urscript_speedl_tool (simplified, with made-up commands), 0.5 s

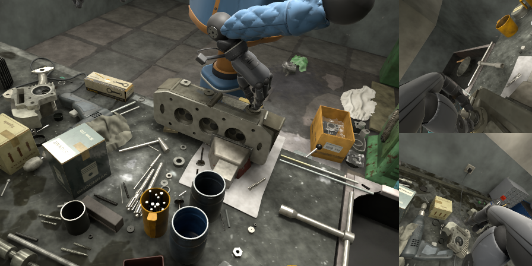R -237 281 800, 0 100 0, -87 0 -49, 96, tips 17 -13 122, 29 106 124, 6 107 125, -18 107 121. L 199 467 653, 31 95 6, -66 17 73, 1, tips 14 -35 124, 25 -59 125, 6 -44 64, -13 -42 57. Camera 647, 6 68 73, 100 -9 0

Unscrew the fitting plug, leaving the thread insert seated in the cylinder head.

right: speedl(in_tool([0.000, 0.000, 0.000, 0.00, 0.00, 0.00]), a=5)
right: rq_move(0)
right: set_thumb([0.000, 0.000, 0.000])
right: set_index([0.000, 0.000, 0.000])
right: set_middle([0.000, 0.000, 0.000])
right: set_ring([0.000, 0.000, 0.000])
left: speedl(in_tool([0.004, 0.002, -0.001, -0.49, -0.30, -1.70]), a=5)
left: rq_move(254)
left: set_thumb([0.001, -0.002, -0.002])
left: set_index([0.000, 0.000, 0.000])
left: set_middle([0.000, -0.002, -0.002])
left: set_ring([0.000, -0.002, -0.001])
